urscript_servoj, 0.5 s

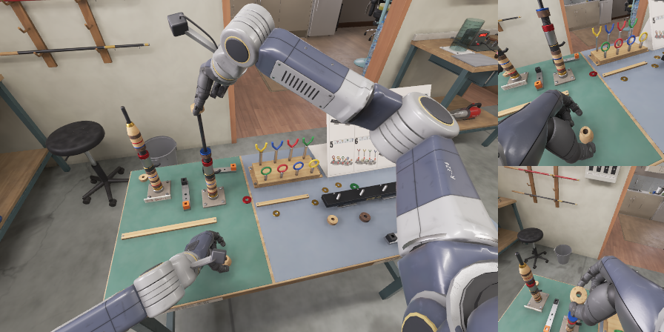R joints 21 96 -69 76 70 -72 69, 619 4 367, 4 47 -88, 100 -9 0, 17, tips 15 23 124, 15 66 125, 7 44 66, -10 42 59, -22 41 54. L joints 57 41 -117 117 6 -59 87, 382 -3 49, -1 -47 -88, -100 0 0, 34, tips 15 -13 125, 15 -81 126, 6 -44 74, -10 -40 66, -21 -39 59. Torso joints 590. Base. Head -12 45. Camera 113 -17 652, 69 -15 -71, -21 -98 0
servoj([0.3740, 1.6731, -1.1996, 1.3209, 1.2151, -1.2496, 1.2078]) # right
rq_move(211) # right
set_thumb([0.015, 0.023, 0.124]) # right
set_index([0.015, 0.066, 0.125]) # right
set_middle([0.007, 0.044, 0.066]) # right
set_ring([-0.010, 0.042, 0.059]) # right
set_little([-0.022, 0.041, 0.054]) # right
servoj([0.9971, 0.7183, -2.0426, 2.0368, 0.1009, -1.0375, 1.5140]) # left
rq_move(164) # left
set_thumb([0.015, -0.013, 0.125]) # left
set_index([0.015, -0.081, 0.126]) # left
set_middle([0.006, -0.044, 0.074]) # left
set_ring([-0.010, -0.040, 0.066]) # left
set_little([-0.021, -0.039, 0.059]) # left
set_torso([0.590])
set_base([0.000, 0.000, 0.0000])
set_head([-0.2080, 0.7870])

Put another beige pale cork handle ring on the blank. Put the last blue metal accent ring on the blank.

servoj([0.3814, 1.6379, -1.2155, 1.3407, 1.1867, -1.2284, 1.2171]) # right
rq_move(251) # right
set_thumb([0.016, 0.029, 0.124]) # right
set_index([0.015, 0.060, 0.125]) # right
set_middle([0.006, 0.044, 0.066]) # right
set_little([-0.021, 0.041, 0.054]) # right
servoj([0.9954, 0.7190, -2.0404, 2.0367, 0.1032, -1.0387, 1.5128]) # left
rq_move(163) # left
set_little([-0.022, -0.039, 0.060]) # left
set_base([0.000, 0.000, 0.0003])
